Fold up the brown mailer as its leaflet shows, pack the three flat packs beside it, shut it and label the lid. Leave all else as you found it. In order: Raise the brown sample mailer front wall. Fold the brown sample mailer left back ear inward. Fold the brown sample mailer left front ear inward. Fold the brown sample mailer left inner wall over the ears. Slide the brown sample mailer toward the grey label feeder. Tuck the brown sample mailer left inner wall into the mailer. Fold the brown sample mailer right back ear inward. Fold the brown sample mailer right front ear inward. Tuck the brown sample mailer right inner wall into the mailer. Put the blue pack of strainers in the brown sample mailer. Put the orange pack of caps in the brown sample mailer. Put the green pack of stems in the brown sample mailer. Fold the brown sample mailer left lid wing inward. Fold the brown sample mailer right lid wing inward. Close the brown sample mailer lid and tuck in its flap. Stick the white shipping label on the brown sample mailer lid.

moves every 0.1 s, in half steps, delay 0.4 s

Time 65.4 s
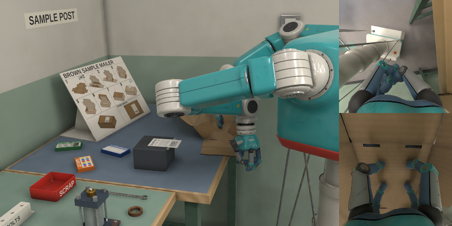C517 R557631633501600500553499415063t500463623i538500623m500539623r461500623e620542633 L556637534503598479401501487000t500475578i486500592m500501607r401500606e499566507

L504410590503506499500
Rm500500501 L490440607507514500500
L476464624511522502500
L461496624512526503500
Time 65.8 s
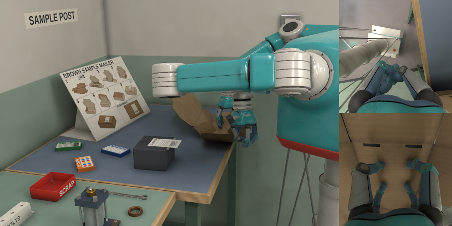C517 R557631633501600500553500415063t500463623i538500623m500539623r462500623e620542633 L556616541503598479401500487000t500475578i486500592m500501607r402500607e497553509

Rm500499502 L448524612515530503500
Ri504500503 L444544585514528505500
Rr501500501 L449550557513522506500
Rm500498501r501500500 L462548534509516504500
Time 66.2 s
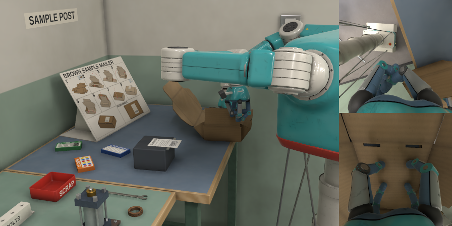C517 R557631633501600500553500415063t500463623i538500623m500539623r462500623e620542633 L553605565500599484400500499000t500475578i486500592m500501607r403500608e503544520

Ri504500502 L478540519505510503500
L490524508
L496512502r501500501
Rm500498501r499500500
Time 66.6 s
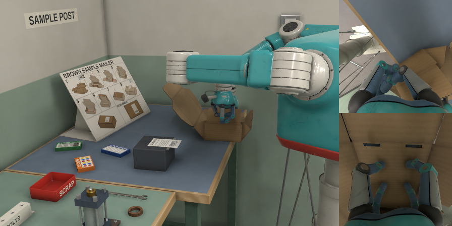C517 R557631633501600500553499415063t500463623i538500623m500539624r462500623e620542633 L543613581495600494401496517000t500475578i486500592m500501607r401500606e507548525

Rm500497500
hold
Ri504500501
L501504513496498499500
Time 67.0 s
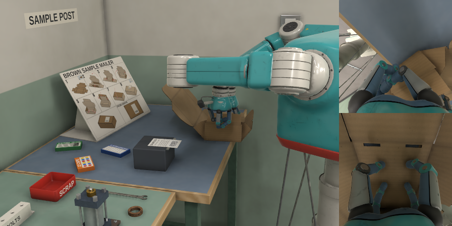C517 R557631633501600500553500415063t500463623i538500624m500539624r463500623e620542633 L540618584494600498403494522000t500475578i486500592m500501607r399500603e507550524

Rm500496500 L502508528494496498500
L506512533r501500501
L508516530496498499500
L505524518
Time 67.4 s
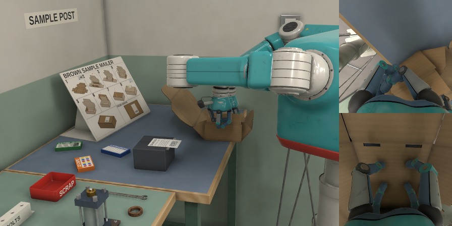C517 R557631633501600500553500415063t500463623i538500623m500539623r462500623e620542633 L540618584494600498403494522000t500475578i486500592m500501607r399500603e507551524

Rm500495500 L501530503
L498522489
L496506481
Ri503500502m500494500 L493494475
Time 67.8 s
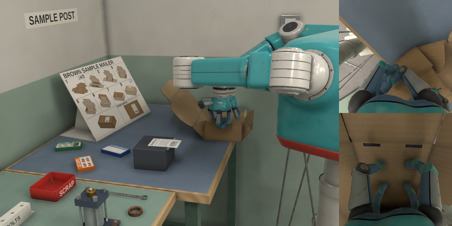C517 R557631633501600500554499416063t500463623i538500623m500539623r462500623e620542633 L541621590495600496402496521000t500475578i486500592m500501607r400500605e511552529

L492488473
L494484477r502500502
L495484482
Rm500493500 L496484488
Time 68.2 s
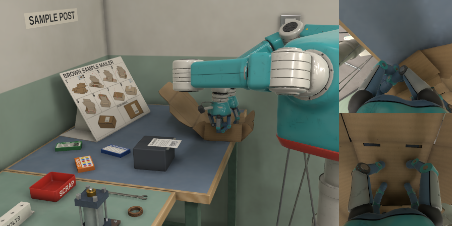C517 R557631633501600500554499416063t500463623i538500623m500539623r462500623e620542633 L541624588495600496402496520000t500475578i486500592m500501607r398500602e511555528

L497482491r502500502
L499486494
L498494499
Rm500492500
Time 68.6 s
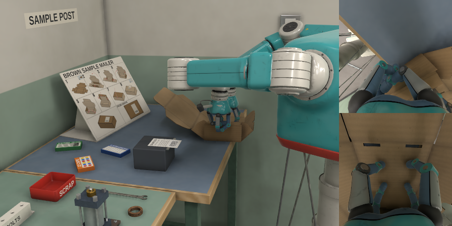C517 R557631633501600500554499416063t500463623i538500623m500539623r462500623e620542633 L540621583495600496402496520000t500475578i486500592m500501607r398500602e507553525

hold
Rt500498500i505500502m500494500r498500500
R503492499t500489500i515500501m500503501r488500500
R502448497501502503500t500481500i526500500m500514501r476500499
R499406494501504503500t500480500i526500498m500522500r478500500
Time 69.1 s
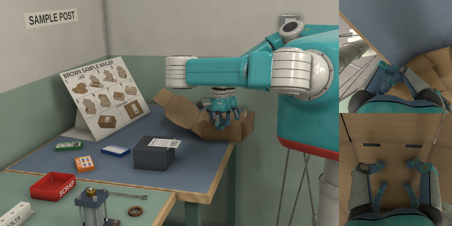C517 R557631633501600500554499416063t500463623i538500623m500539623r462500623e620542633 L539619582495600495402496520000t500475578i486500592m500501607r399500604e506551523

R500392490501504503500i512500499r487500500
R511412469498504511500i502500499m500511499e530432509
R527440443494502523500i497500500m500505499
R539460422492500533500
R547474411490500539500
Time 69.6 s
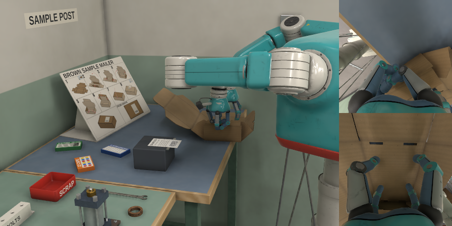C517 R557622632501600500552500415089t500446623i559500624m500549625r445500623e622535634 L539619582495600495402496521000t500475578i486500592m500501607r400500604e506551523

R546486405490500539500
R541496402491500535500
R528510398495500528500
R514522398501500523500
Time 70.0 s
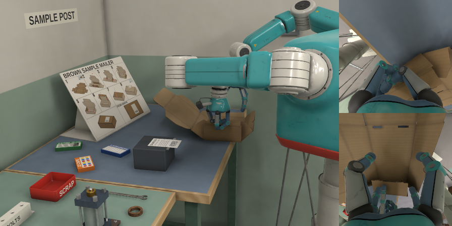C517 R561607622485599497550505414106t500440623i561500623m500559623r440500623e633521638 L539619582495600495402496521000t500475578i486500592m500501607r400500604e506551523

R503528422500500517500
R501532457500502510500
R502532482501502506500
R500530493
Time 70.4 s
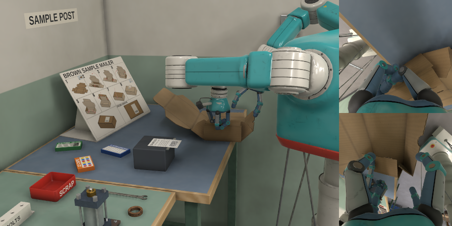C517 R569607601460591492548514413106t500440623i560500623m500560623r440500623e640518640 L539619582495600495402496520000t500475578i486500592m500501607r400500604e506551523

R498520499 L489484470502502497500
L473466430506504492500
R501500498 L467474403507500490500
L469498394506492492500
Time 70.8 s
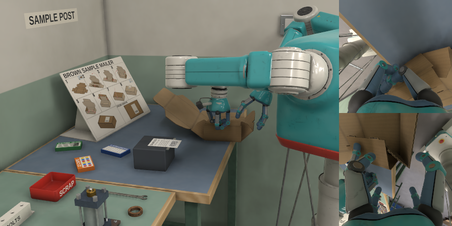C517 R569614589452587493546519413106t500440623i560500623m500560623r440500623e635529641 L539619582495600495402496521000t500475578i486500592m500501607r400500604e506551523

L463522412501486496500
Rt500501500 L448540438497482498500
L432554475491482499500
Rt500502500 L421560509487484501500
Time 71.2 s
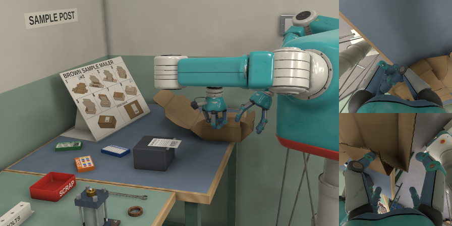C517 R569616589451587493546519413107t500440623i560500623m500560623r440500623e635532641 L535615573499600498402499522000t500475578i486500592m500501607r401500606e497548510

L433552544486492503500
L451538571491502503500
L477522591495512504500
Rt500502501 L496506601499520502500
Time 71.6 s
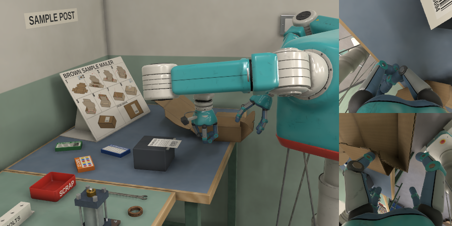C517 R569616589451587494546519413107t500439623i560500623m500560623r440500623e635532641 L523623556502600498400503509000t500475578i486500592m500501607r402500607e491552494

L504498575502518501500
L504496529
Rt500503501 L501496503
hold
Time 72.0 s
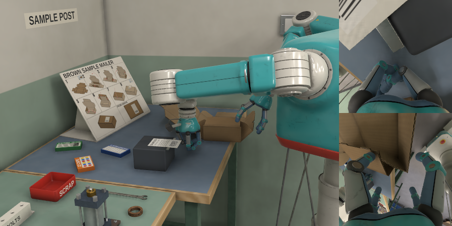C517 R569616590451587494546519413107t500440623i560500623m500560623r440500623e635532641 L512633570501599490400502509000t500475578i486500592m500501607r402500607e497558508

hold
Rt500502500
R501498498
L502496497
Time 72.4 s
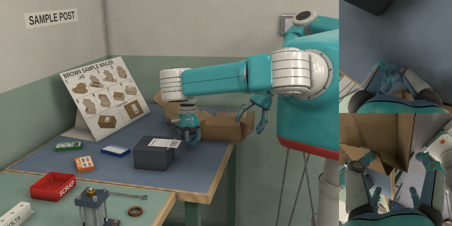C517 R569616589451587494546519413106t500440623i560500623m500560623r440500623e635532641 L512633580499600490402501517000t500475578i486500592m500501607r402500607e502558516

hold
hold
R496498502499500497500t500503500i498500500m500499500r501500500e492490494 L502488497503504499500
R489496505t500510500i490500500m500490500r509500500e490486493 L505480496508510498500
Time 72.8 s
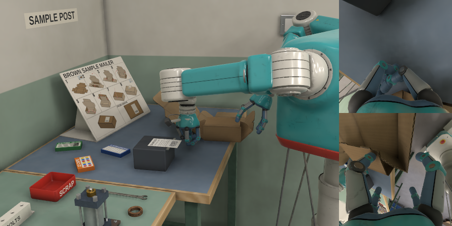C517 R569616589451587494546519413106t500441624i560500623m500560623r440500623e635532641 L512633580499600490401501517000t500475578i486500592m500501607r402500607e502558516

R484496506499500497500t500511500i488500500m500488500r511500500e487490491 L502486497521518497500
R484498506498500496500i488500500m500488500r511500500e487488491 L500496500528524498500
R482498509498500496500t500506500i501500500m500495500r504500500e488488492 L504496501526524498500
R482496509499498494500t500504500m500495500r504500500 L514494500520518499500r497500497
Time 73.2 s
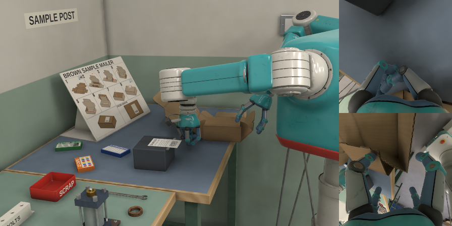C517 R569616590452587494546519413105t500441623i560500623m500560623r440500623e634532641 L513632580499600490402501518000t500475578i486500592m500501607r402500607e502558516

R480496511499498494500t500499500i498500500m500499500r501500500 L523490499512510501500
R479498510498498496500i486500500m500490499r510500499 L525490495
R480498511498500496500t500501500i481500499m500487499r513500499 L521490495r498500497
R483498510t500505500i480500499m500485498r515500498 L517494497e501492503
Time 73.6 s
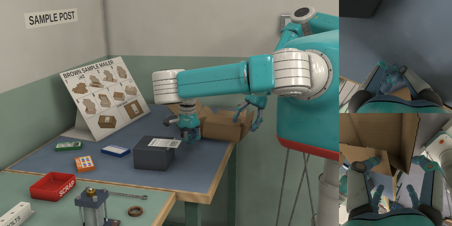C517 R565616592454589493546517413083t500452623i551500623m500548623r451500623e632529639 L513630580501600508406498533000t500475578i486500592m500501607r403500608e497558508

R487496505499498497500t500508499i481500498m500486498r514500498 L509502497496502499500
R491496503t500511498i481500497m500486497r514500497 L508510496492502502500r495500495
Rt500512498i481500496m500486497r514500497 L507514497491502503500r494500494
R498498499t500511498i483500496m500488497r512500497 L504512498491502503500
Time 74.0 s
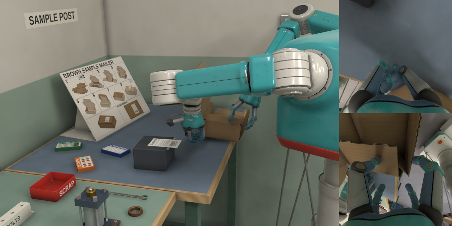C517 R562616594458590492547514413078t500452623i550500623m500543623r455500623e629526637 L517629580501599513407497536000t500475578i486500592m500501607r403500608e496557506

R493496500t500505500i488500498m500494499r505500500 L500506500
R484496501t500499501i494500499m500499501r498500502 L493502500
R478498504t500496501i497500499m500503501r493500502 L487502501
R477498506t500494501i499500500m500505502r492500502 L484502501
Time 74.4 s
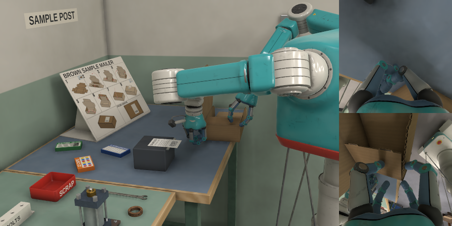C517 R559616595460591491548513413052t500461622i534500622m500527621r472500621e628525636 L518631579501600508407497536000t500475578i486500592m500501607r406500610e497557508

R479498505t500494501i501500500m500506502r493500502 L486500503
R483496503t500495501m500505501r494500501 L489500502
Rt500496501i500500501m500504501r495500501
Rm500503501
